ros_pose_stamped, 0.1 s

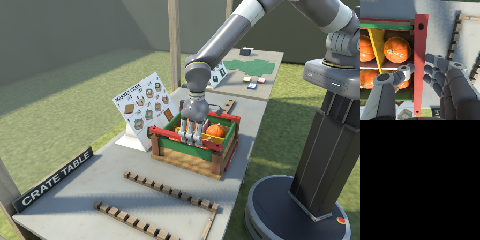R 708 -3 173, 2 1 -100, 71 71 2, 21, tips 0 -25 176, 30 19 178, 0 20 178, -30 20 178. Base. Camera 974 665 677, -25 -83 -51, -95 30 -2
pose: {position: {x: 0.7077, y: -0.0029, z: 0.1729}, orientation: {x: 0.383, y: 0.924, z: 0.007, w: 0.008}}
gripper: {position: 0.0209}
thumb: {thumb_x: 0.0000, thumb_y: -0.0247, thumb_z: 0.1760}
index: {index_x: 0.0303, index_y: 0.0191, index_z: 0.1780}
middle: {middle_x: 0.0000, middle_y: 0.0195, middle_z: 0.1779}
ring: {ring_x: -0.0303, ring_y: 0.0198, ring_z: 0.1781}
base: {forward: 0.0000, left: 0.0000, turn_left: 0.000}

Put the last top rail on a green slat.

pose: {position: {x: 0.7015, y: -0.0079, z: 0.1698}, orientation: {x: 0.382, y: 0.924, z: 0.006, w: 0.008}}
gripper: {position: 0.0064}
thumb: {thumb_x: 0.0000, thumb_y: -0.0111, thumb_z: 0.1716}
index: {index_x: 0.0303, index_y: 0.0122, index_z: 0.1754}
middle: {middle_x: 0.0000, middle_y: 0.0139, middle_z: 0.1764}
ring: {ring_x: -0.0303, ring_y: 0.0126, ring_z: 0.1754}
